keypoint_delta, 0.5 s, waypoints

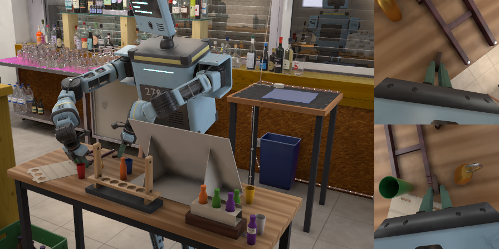R -464 775 1786, 24 88 41, 87 0 -50, 18. L -320 775 1917, -40 92 -8, -21 -1 98, 10. Base. Camera 791, 0 31 95, 100 -1 0

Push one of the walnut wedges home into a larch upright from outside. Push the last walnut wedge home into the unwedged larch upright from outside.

R503500505499500499499500499 L500500500502500491498500510
